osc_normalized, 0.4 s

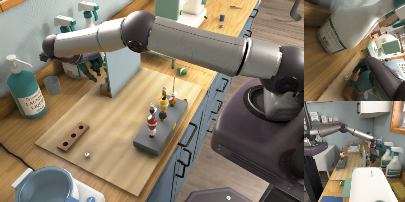R 686 61 943, -35 -15 -93, 40 -92 0, 10, tips 15 29 124, 15 65 126, 7 43 74, -10 40 66, -21 38 59. Base. Camera 11 580 1608, 43 -57 -70, -79 -61 0

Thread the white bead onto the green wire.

[-0.006, -0.005, -0.006, -0.009, 0.010, -0.002, 0.79, 0.000, 0.000, 0.000, 0.000, 0.000, 0.000, 0.000, 0.000, 0.000, 0.000, 0.000, 0.000, 0.000, 0.000, 0.000, 0.000, 0.000, 0.000]
